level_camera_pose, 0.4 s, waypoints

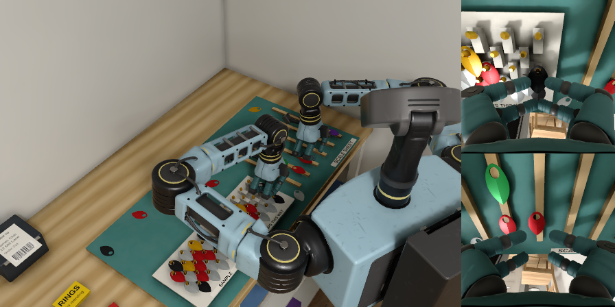R 223 982 1014, 11 99 -9, 59 0 80, 28, tips 19 -22 109, 19 22 109, -19 22 109, -19 -22 109. L 89 984 877, 2 100 -2, 58 0 81, 16, tips 19 16 109, 19 -17 108, -19 -6 108, -19 6 108. Base. Camera 1023, -1 69 72, 100 2 0
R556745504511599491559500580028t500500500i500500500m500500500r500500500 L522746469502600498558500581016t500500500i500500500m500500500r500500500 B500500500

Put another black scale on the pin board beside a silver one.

R556752503508600494559500580032t500498500i500502500m500502500r500498500 L523748469503600498558500582001t500498499i500504498m500502498r500498498
